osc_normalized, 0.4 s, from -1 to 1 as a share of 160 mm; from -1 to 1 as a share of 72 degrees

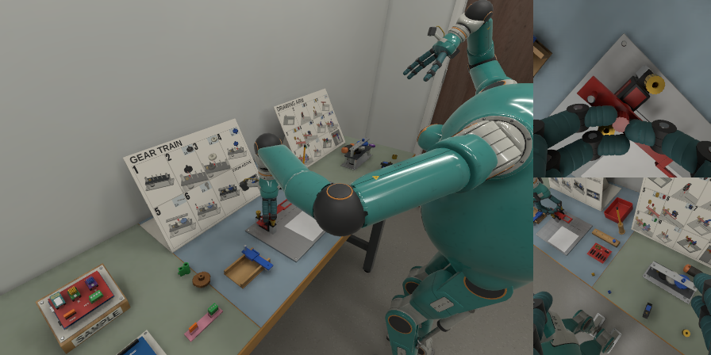R 288 -199 405, 45 44 -78, 61 -79 -9, 126, tips 0 -75 146, 12 74 147, -12 74 147. L 462 398 59, -1 -1 -100, 66 -75 0, 0, tips 0 11 130, 12 -12 131, -12 -1 126. Base. Camera 31 897 589, 57 -64 -51, -76 -65 -2

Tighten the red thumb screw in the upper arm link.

[0.000, 0.000, 0.000, 0.000, 0.000, 0.000, -1.00, 0.000, 0.000, 0.000, 0.000, 0.000, 0.000, 0.000, 0.000, 0.000, 0.019, -0.005, 0.000, 0.003, 0.005, 0.525, 0.86, 0.000, 0.061, 0.015, 0.000, -0.067, 0.019, 0.000, -0.034, 0.000, 0.000, 0.000, 0.000]
